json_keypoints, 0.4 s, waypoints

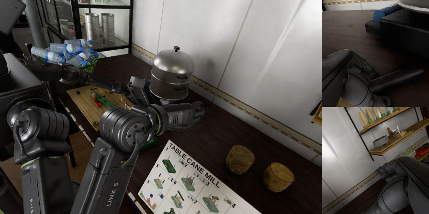R 340 -442 495, 81 48 -33, 53 -84 10, 81, tips 13 -10 103, 18 89 104, 3 90 105, -11 90 102, -24 88 86. L 737 139 13, 33 -41 -85, -78 -63 0, 24, tips 13 -14 105, 13 -65 106, 6 -37 62, -8 -34 55, -18 -33 50. Base. Camera -4 -618 752, 66 46 -59, 65 -75 14
{"right": {"points": [242.4, -498.9, 535.4, 313.4, -399.6, 490.4, 366.9, -484.2, 500.5], "thumb": [12.5, -10.4, 103.3], "index": [17.7, 89.0, 104.3], "middle": [3.3, 89.6, 105.3], "ring": [-10.5, 89.9, 102.2], "little": [-23.7, 87.9, 85.8]}, "left": {"points": [696.5, 188.0, 114.5, 719.3, 124.8, 12.6, 753.9, 152.7, 12.7], "thumb": [12.5, -13.6, 104.9], "index": [12.8, -64.7, 105.7], "middle": [5.6, -36.7, 61.8], "ring": [-8.4, -33.7, 55.0], "little": [-18.2, -32.7, 49.9]}, "base": [0.0, 0.0, 0.000]}

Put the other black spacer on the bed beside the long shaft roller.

{"right": {"points": [243.0, -498.0, 535.5, 314.0, -398.7, 490.4, 367.5, -483.3, 500.7], "thumb": [12.5, -10.3, 103.3]}, "left": {"points": [696.5, 188.2, 111.9, 723.5, 127.4, 10.6, 750.4, 148.9, 10.7], "thumb": [12.6, -20.9, 104.9], "index": [12.8, -58.3, 105.7], "middle": [5.6, -36.9, 60.9], "little": [-18.0, -33.2, 49.6]}, "base": [-0.8, 0.3, 0.000]}
